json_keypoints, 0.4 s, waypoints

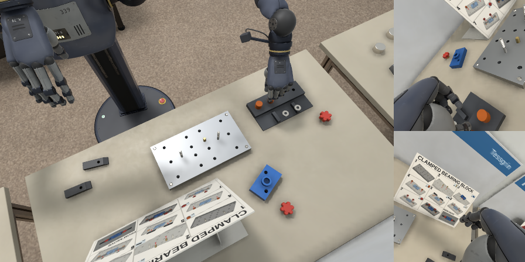R 437 54 403, 0 0 -100, 100 0 0, 96, tips 15 -12 123, 21 106 124, 4 106 125, -13 107 122, -28 104 102. L 437 565 96, 3 -1 -100, -97 24 -3, 14, tips 15 -26 125, 15 -67 125, 7 -43 74, -10 -40 66, -21 -39 59. Base. Camera 826 253 825, -41 6 -91, 26 96 -5
{"right": {"points": [437.3, 54.1, 523.5, 379.3, 54.1, 403.5, 495.3, 54.1, 403.5], "thumb": [14.9, -11.9, 123.1], "index": [21.1, 105.6, 124.2], "middle": [3.9, 106.2, 125.3], "ring": [-12.6, 106.7, 121.6], "little": [-28.2, 104.4, 102.2]}, "left": {"points": [434.3, 566.7, 216.3, 420.7, 569.5, 95.9, 453.9, 561.4, 96.8], "thumb": [14.9, -26.0, 124.7], "index": [14.9, -67.4, 125.3], "middle": [6.6, -43.0, 73.7], "ring": [-9.8, -40.0, 65.8], "little": [-21.5, -38.9, 59.3]}, "base": [0.0, 0.0, 0.000]}

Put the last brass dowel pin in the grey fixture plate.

{"right": {"points": [437.6, 54.2, 523.3, 379.6, 54.1, 403.3, 495.6, 54.1, 403.3]}, "left": {"points": [416.7, 636.2, 185.6, 400.2, 639.5, 65.6, 433.8, 634.1, 65.6], "thumb": [15.0, -26.0, 124.8], "index": [15.4, -66.3, 125.2], "middle": [6.6, -43.0, 74.1], "ring": [-9.8, -39.9, 65.8], "little": [-21.3, -38.9, 59.4]}}
